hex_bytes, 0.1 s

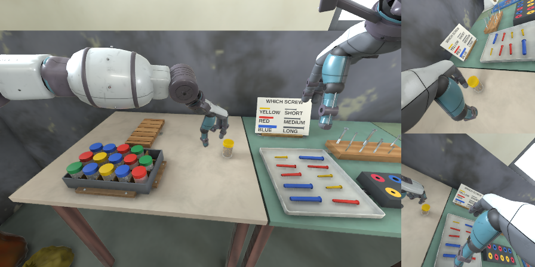R 269 150 341, 0 100 0, 32 0 95, 119, tips 21 -14 152, 30 130 154, 6 130 155. L 52 351 500, -1 100 -1, -77 -1 -64, 40, tips 22 -17 153, 22 -98 155, 9 -55 93. Camera 456, 0 55 84, 100 0 0

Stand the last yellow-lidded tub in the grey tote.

80180080080080080000080080080080080080080080080084E73480B800800800AAC800800800800800800800800800
